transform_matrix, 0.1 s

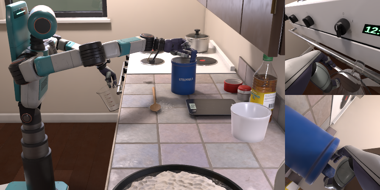R 830 -76 1100, 75 -64 -16, 64 77 -5, 53, tips 15 14 122, 23 82 123, 7 81 123, -9 31 78, -18 32 70. L 397 434 759, 15 -40 -90, -50 -82 28, 34, tips 15 -23 122, 23 -72 123, 6 -72 123, -9 -32 78, -18 -32 70. Camera 619 -1641 1519, -1 93 -37, 100 1 -1
right matrix: -0.158 0.639 0.753 0.830 0.061 0.767 -0.638 -0.076 -0.986 -0.055 -0.161 1.100; gripper: 0.053; thumb: 0.015 0.014 0.122; index: 0.023 0.082 0.123; middle: 0.007 0.081 0.123; ring: -0.009 0.031 0.078; little: -0.018 0.032 0.070
left matrix: 0.850 -0.504 0.152 0.397 -0.413 -0.817 -0.401 0.434 0.327 0.278 -0.903 0.759; gripper: 0.034; thumb: 0.015 -0.023 0.122; index: 0.023 -0.072 0.123; middle: 0.006 -0.072 0.123; ring: -0.009 -0.032 0.078; little: -0.018 -0.032 0.070

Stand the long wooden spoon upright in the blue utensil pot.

right matrix: -0.157 0.639 0.753 0.804 0.062 0.768 -0.638 -0.054 -0.986 -0.054 -0.160 1.123; index: 0.023 0.081 0.122
left matrix: 0.850 -0.504 0.153 0.384 -0.413 -0.818 -0.400 0.434 0.327 0.277 -0.903 0.794; middle: 0.006 -0.073 0.123; ring: -0.009 -0.031 0.077; little: -0.018 -0.033 0.070
